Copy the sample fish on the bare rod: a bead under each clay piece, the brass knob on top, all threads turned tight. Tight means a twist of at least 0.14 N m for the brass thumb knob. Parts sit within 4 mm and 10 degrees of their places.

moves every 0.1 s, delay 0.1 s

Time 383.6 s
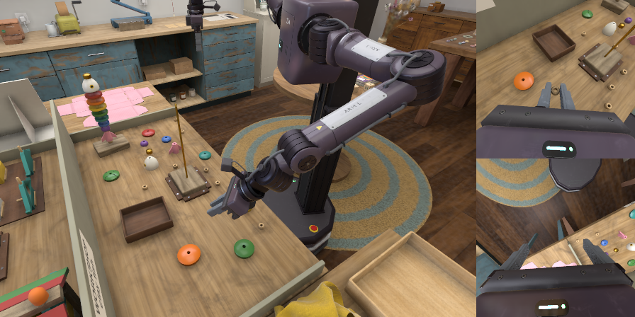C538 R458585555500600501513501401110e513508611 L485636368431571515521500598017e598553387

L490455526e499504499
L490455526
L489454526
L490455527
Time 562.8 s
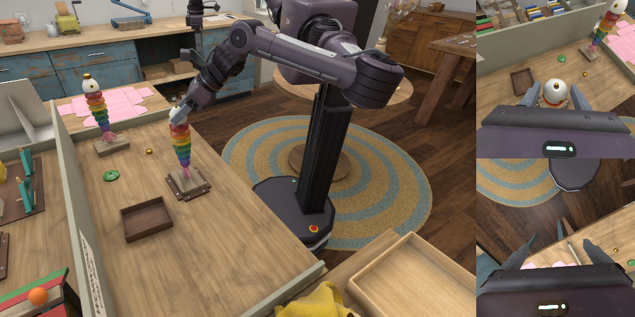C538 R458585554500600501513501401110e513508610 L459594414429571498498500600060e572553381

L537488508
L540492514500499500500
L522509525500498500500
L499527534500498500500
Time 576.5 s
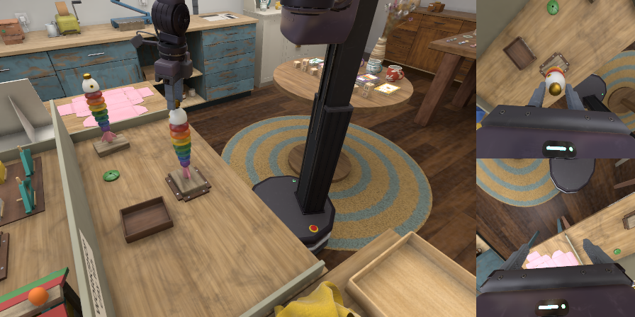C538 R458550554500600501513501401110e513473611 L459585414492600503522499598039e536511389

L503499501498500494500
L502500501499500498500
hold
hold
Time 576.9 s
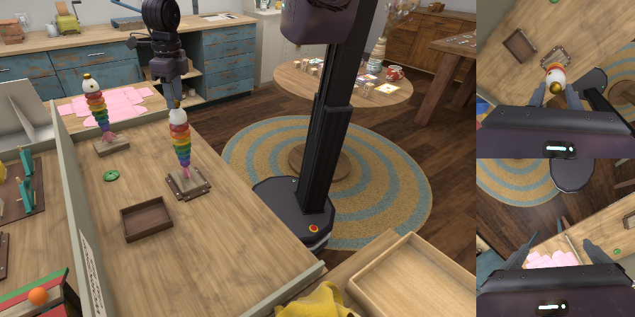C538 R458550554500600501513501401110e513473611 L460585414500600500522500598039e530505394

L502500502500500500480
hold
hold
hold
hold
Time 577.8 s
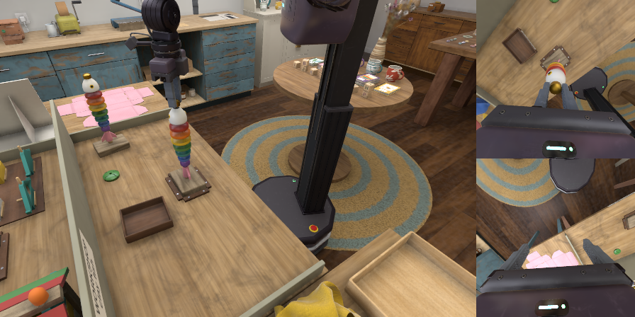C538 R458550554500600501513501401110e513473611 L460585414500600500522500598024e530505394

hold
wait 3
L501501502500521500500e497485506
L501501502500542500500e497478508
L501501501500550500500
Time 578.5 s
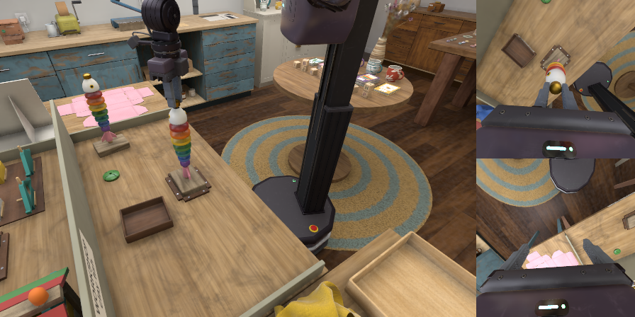C538 R458550554500600501513501401110e513473611 L460585414500600500543500590024e530502395

L501501501500550500500
L501501502500550500500
L502501502500550500500
L502501502500550501500e497494504
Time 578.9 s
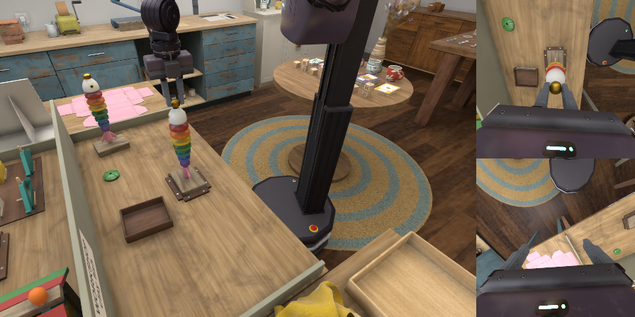C538 R458550554500600501513501401110e513473611 L460585414501600500593499536024e530497396

L501501502500546500510
L501500501500529500509
hold
hold
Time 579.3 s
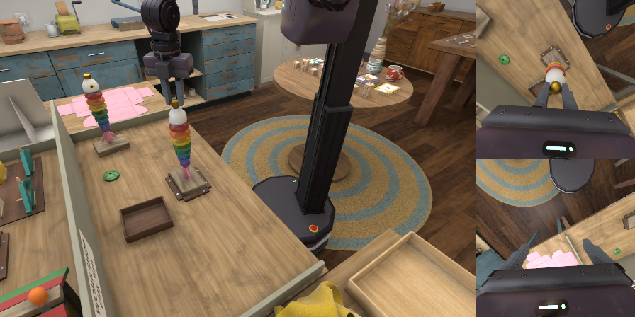C538 R458550554500600501513501401110e513473611 L460585414500600500598500483024e530494397

hold
hold
L502500503
hold
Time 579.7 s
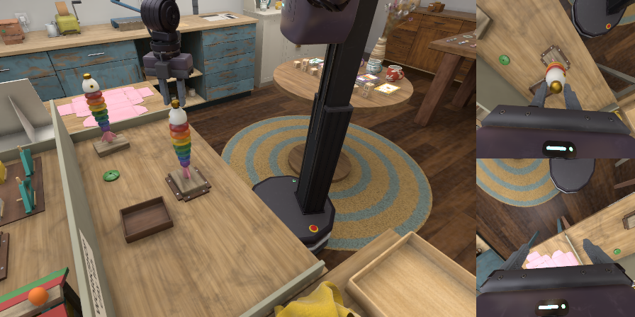C538 R458550554500600501513501401110e513473611 L460585413500600500599500483033e530494397

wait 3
L502501502
L503501503
hold
L502500502
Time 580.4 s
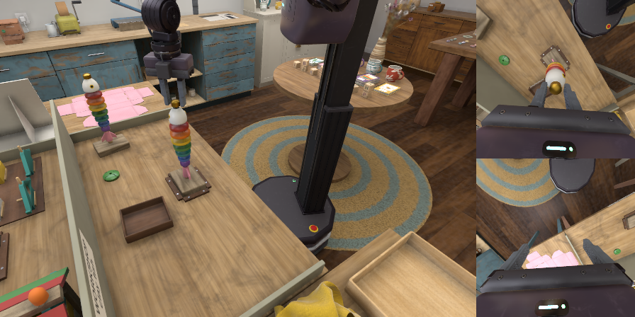C538 R458550554500600501513501401110e513473611 L460585414500600500599500483033e530494397

hold
hold
L502500502500479500500
L502500502500458500500
L502501502500450500500
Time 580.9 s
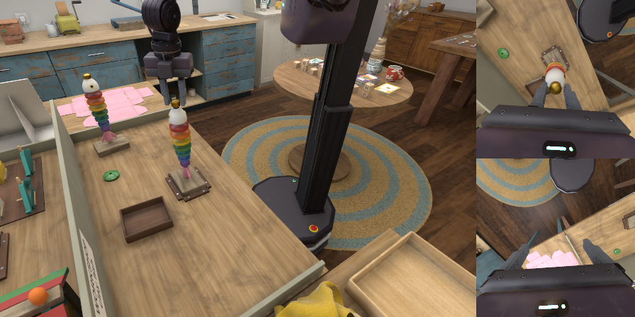C538 R458550554500600501513501401110e513473611 L460585414500600500600500505033e530495397

L501500502500449500500
L502500502500449500500e495507501
L502500502500449500500
L502500503500449500500e496502502
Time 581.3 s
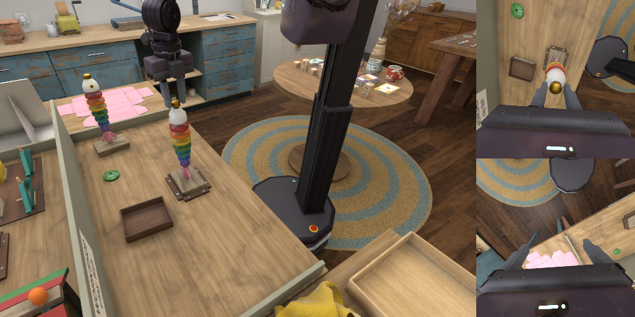C538 R458550554500600501513501401110e513473611 L460585414500600500568500573033e530498396

L502501502500450500500
L501500502500450500500e495504502
L502501502500449499500
L501500502500449500500e495500503
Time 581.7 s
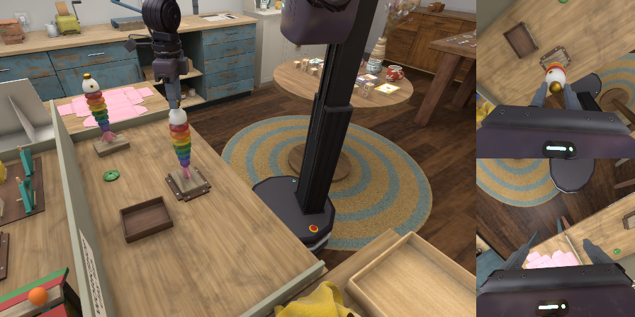C538 R458550554500600501513501401110e513473611 L460585414500600500498500600033e530499395

L502500502499449500500
L502499502499449500500e497503501
L502501502500449500500e496502502
L501500502500449500500
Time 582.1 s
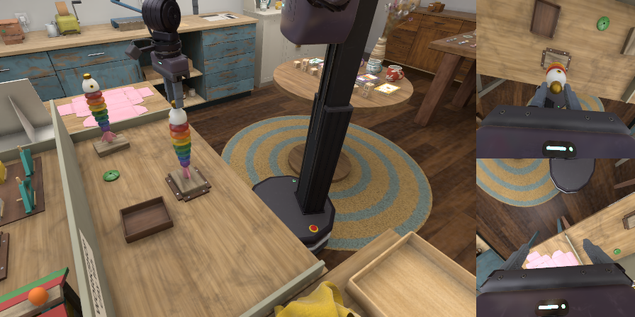C538 R458550554500600501513501401110e513473611 L460585414500600500428500570033e530499395

L502500502500449500500e496505501
L502501502500449500500e497500502
L502500502500450500500
L501500502500449500500e495504502
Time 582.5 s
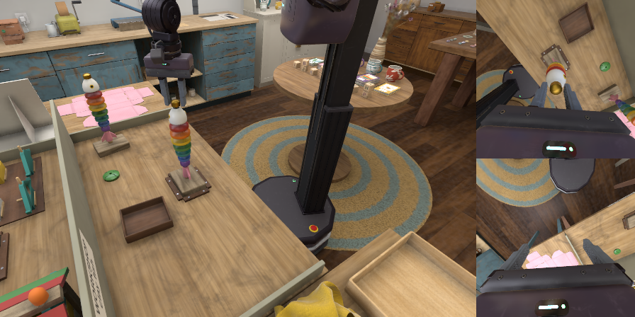C538 R458550554500600501513501401110e513473611 L460585414500600500400500500033e530498395

L502501502500449500500e496500503
L501500502500449500500
L502500502500449500500e496505501
L502501502500449500500e496501502
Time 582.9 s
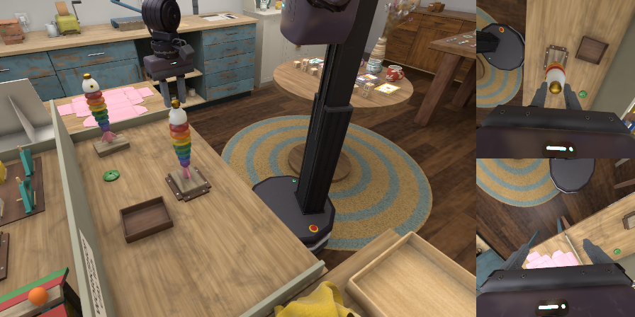C538 R458550554500600501513501401110e513473611 L460585414500600500429500430033e530499395

L502500502500450500500
L502500502500450500500e496504501
L502501502500452500500e496502502
L501500502500470500500
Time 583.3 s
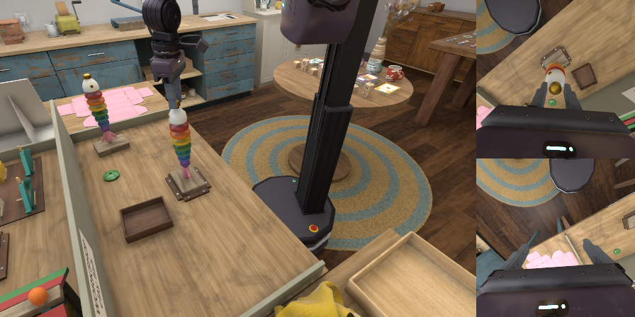C538 R458550554500600501513501401110e513473611 L460585414500600500497500400033e530499395

Le495498504
hold
hold
L502501502
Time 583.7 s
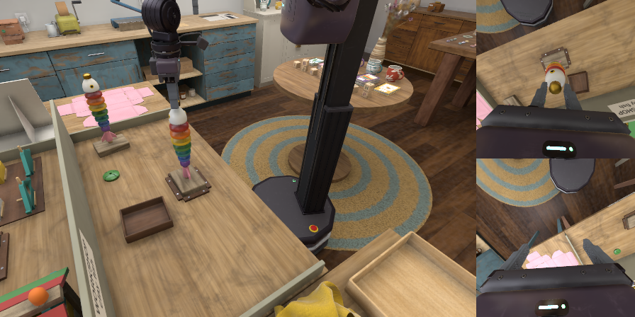C538 R458550554500600501513501401110e513473611 L460585414500600500514500401033e530497396

L502501502500500500486
hold
hold
hold
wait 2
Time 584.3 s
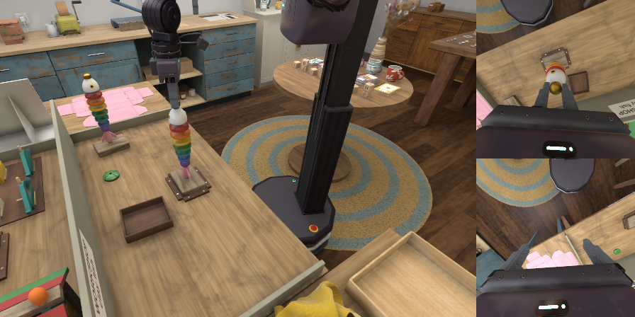C538 R458550554500600501513501401110e513473611 L460585414500600500514500401024e530497396

L502500501500500500494
hold
hold
L501500502
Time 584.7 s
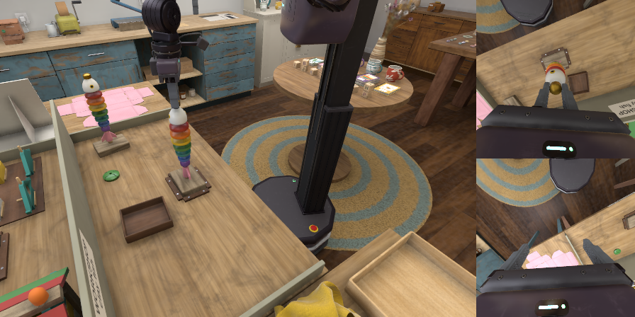C538 R458550554500600501513501401110e513473611 L460585413500600500514500401024e530497396

hold
L502500502500511500500
L502500502500532500500
L502500502500546500500e496494505
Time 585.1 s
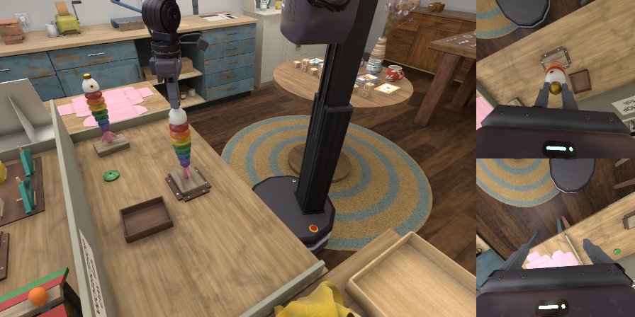C538 R458550554500600501513501401110e513473611 L460585414500600500500500400024e530497396

L501500502500550500500
L501500501500551500500
L502500501500551500500
L502500502500551500500e496494505
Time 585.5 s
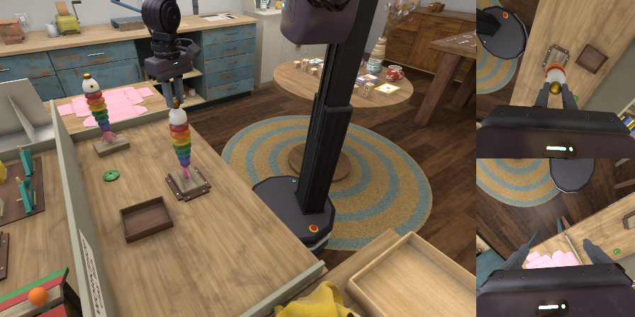C538 R458550554500600501513501401110e513473611 L460585413500600500431500427024e530494397

L502500502500551500500e495499504
L502500502500551500500
L502500502500550500500
L502500502500551500500e495505501
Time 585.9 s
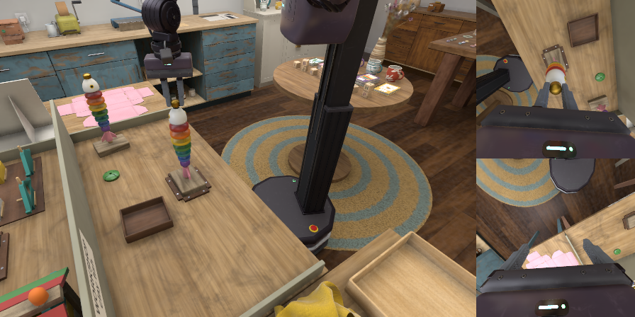C538 R458550554500600501513501401110e513473611 L460585414500600500400500496024e530492398

L502500502500551500500
L501500501500551500500e496504501
L501500501500551500500
L502500502500550500500
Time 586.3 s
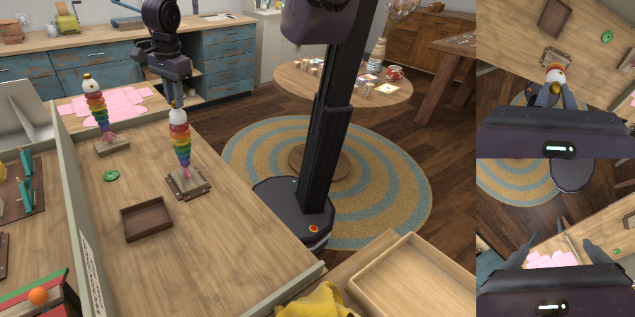C538 R458550554500600501513501401110e513473611 L460585413500600500426500567024e530492398

L502500502500551500500e496504501
L502500502500551500500
L502500502500550500500e496506500
L501500502500551500500
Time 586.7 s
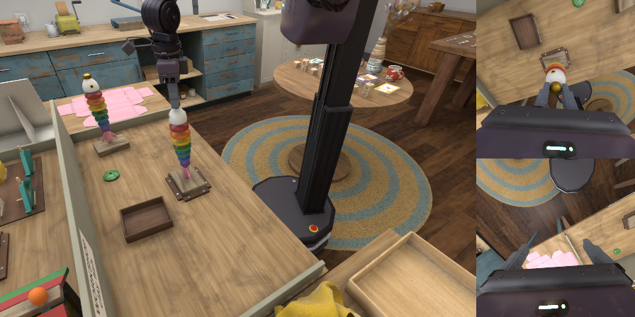C538 R458550554500600501513501401110e513473611 L460585414500600500494500600024e530492398

L501500502500551500500
L502500502500551501500e497504500
L502500502500550501500
L501500502500551500500e495506501
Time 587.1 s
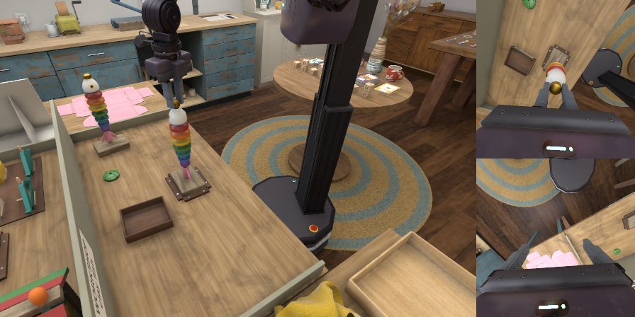C538 R458550554500600501513501401110e513473611 L460585413500600500565500576024e530492398

L501500502500551500500
L502500502500551500500
L502500502500551500500
L502500502500539500510
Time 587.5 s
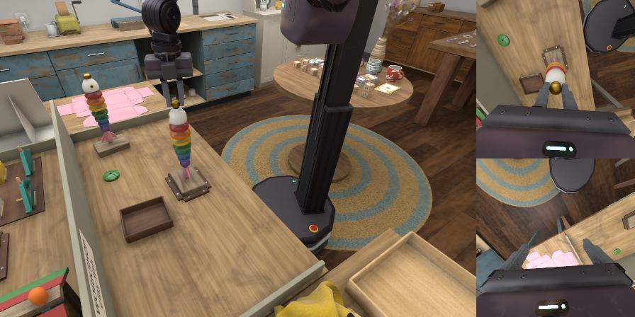C538 R458550554500600501513501401110e513473611 L460585413500600500600500508024e530491398

L502500502500518500509
hold
L501500502500500500500
hold
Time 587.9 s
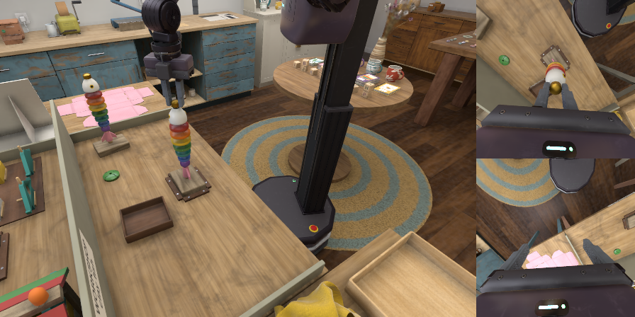C538 R458550554500600501513501401110e513473611 L460585413500600500598500483031e530490399

hold
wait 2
L502500502500477500500
L502500502500454500500
L502501502500446500500
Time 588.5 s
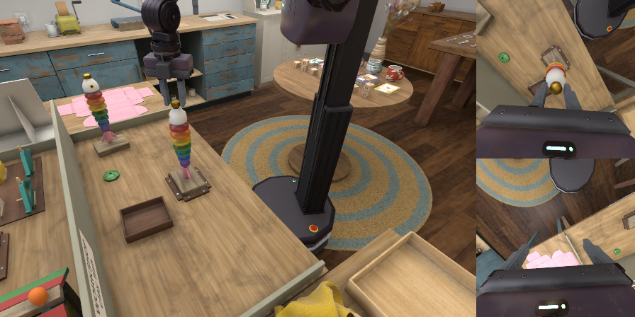C538 R458550554500600501513501401110e513473611 L460585414500600500600500497033e530491399

L502501502500445500500
L502501502500445500500
L502500502500445500500e495508500
L502500502500446500500
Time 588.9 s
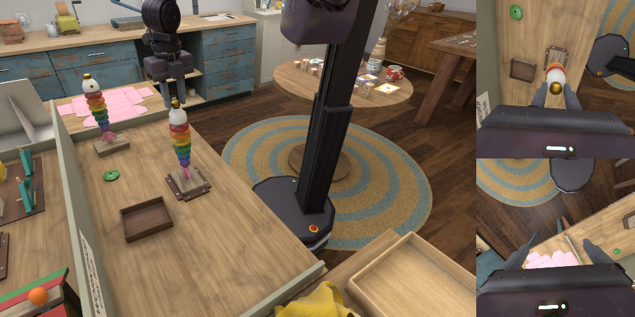C538 R458550554500600501513501401110e513473611 L460585413500600500570500571033e530496397

L501500502500446500500
L502501502500445500500
L502500502500445500500
L502500502500446500500e496502502
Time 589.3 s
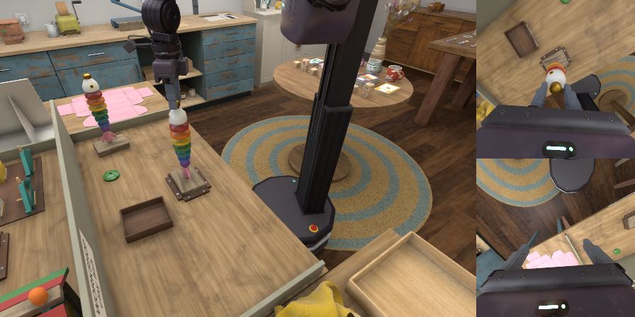C538 R458550554500600501513501401110e513473611 L460585413500600500495500600033e530499395

L501500502500446500500e495498504
L501500503500445500500
L502500503500445500500e496502502
L502500502500445500500
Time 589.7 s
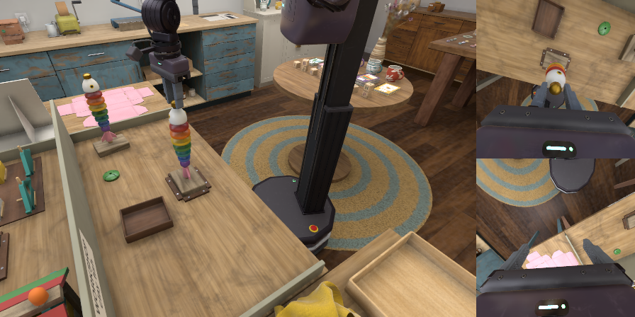C538 R458550554500600501513501401110e513473611 L460585414500600500423500563033e530499395

L502500502500446500500e496505501
L502501501500445499500e495501503
L501500502500445499500e496499503
L501500502500446500500
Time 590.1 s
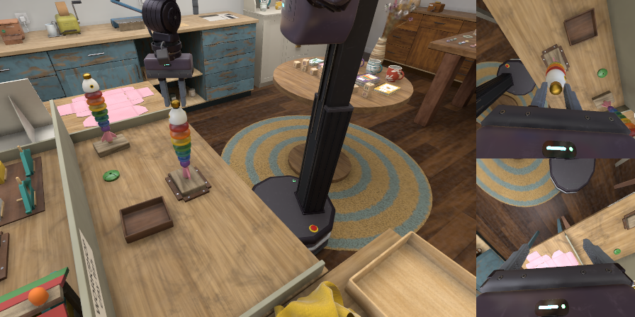C538 R458550554500600501513501401110e513473611 L460585413500600500401500485033e530499395

L502501502500446500500e496502502
L502501502500445500500
L502499502500445500500e496504501
L503500502500445499500e496499503
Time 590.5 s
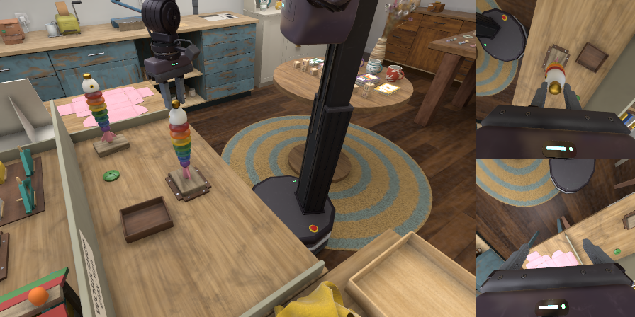C538 R458550554500600501513501401110e513473611 L460585413500600500444500417033e530499395

L502500502500449500500
L501500502500469500500
L502501502500489500500
hold
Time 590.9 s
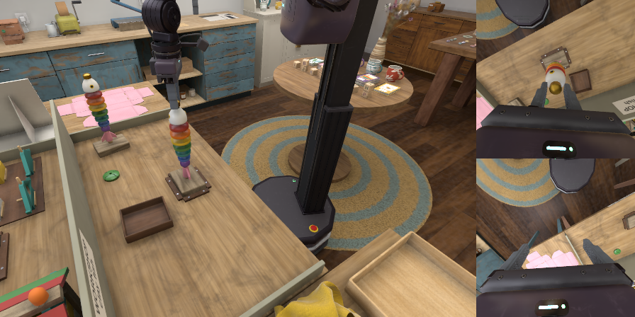C538 R458550554500600501513501401110e513473611 L460585413500600500509500400033e530499395

hold
L502500502500500500486
hold
hold
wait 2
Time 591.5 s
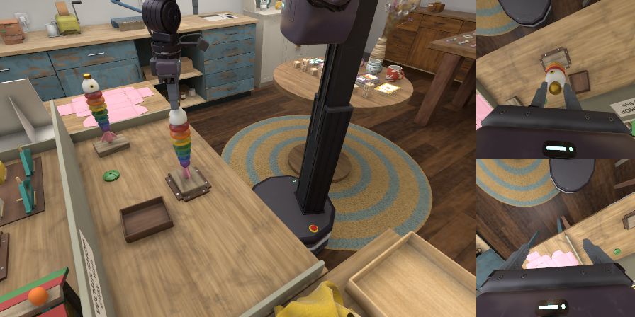C538 R458550554500600501513501401110e513473611 L460585413500600500511500401033e530499395

hold
hold
L502501501500500500493
L502501501500500500504
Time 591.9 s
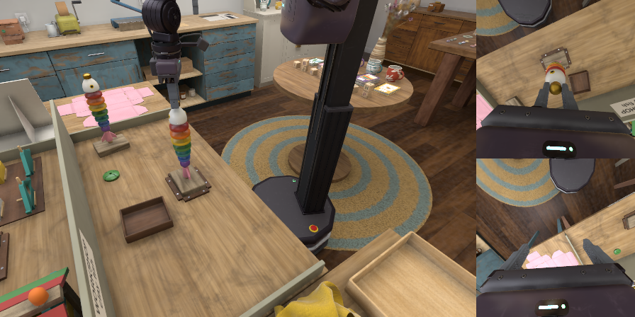C538 R458550554500600501513501401110e513473611 L460585413500600500511500401024e530499395

hold
hold
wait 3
L501501502500523500500e495497504
L501501502500546500500
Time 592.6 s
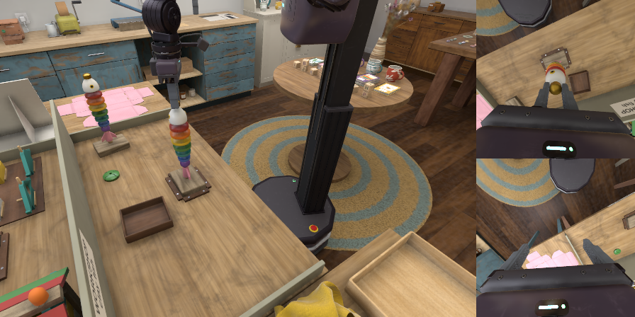C538 R458550554500600501513501401110e513473611 L460585413500600500506500400024e530499395

L502501502500554500500
L502501502500555500500e496494505
L502501501500555500500
L502501501500554500500
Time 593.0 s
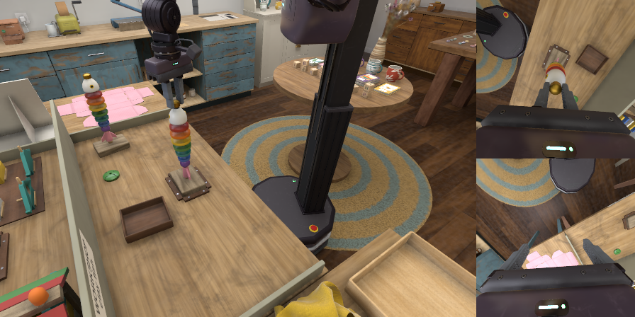C538 R458550554500600501513501401110e513473611 L460585413500600501431500427024e530496396

L502501502500555500500
L502501502500555500500
L502501502500555500500
L502501502500554500500
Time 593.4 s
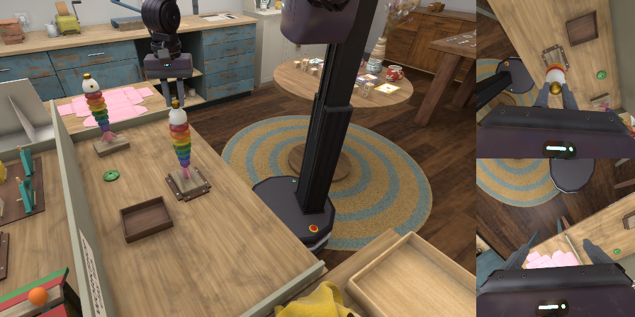C538 R458550554500600501513501401110e513473611 L460585413500600500400500502024e530493398

L502501502500554500500e496504501
L502501502500555500500
L502501501500555500500e496505501
L502501501500555500500
